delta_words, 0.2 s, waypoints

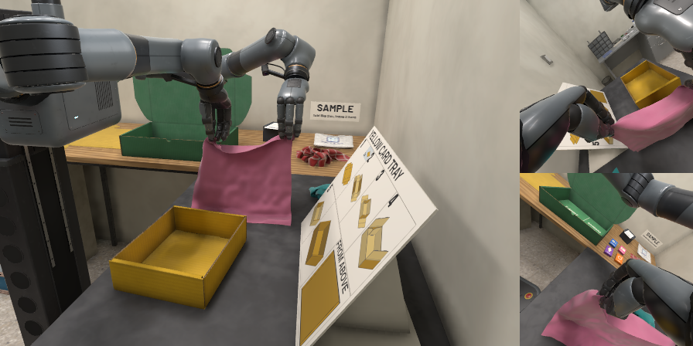R -122 235 889, -2 100 -6, 21 7 98, 0, tips 17 42 121, 24 57 124, 6 56 124, -13 52 121. L 64 213 853, -2 99 -13, 16 13 98, 0, tips 15 -38 125, 24 -53 125, 6 -53 127, -13 -47 121. Base. Camera 444, 0 35 93, 100 -1 0

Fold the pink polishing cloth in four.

R right 4 down 12 away 18 tipnear 1 open 1t501505499i500495498m500498499r500500500 L right 4 down 11 away 19 open 1t503482494i499510497m500507497r500500500 B500500500
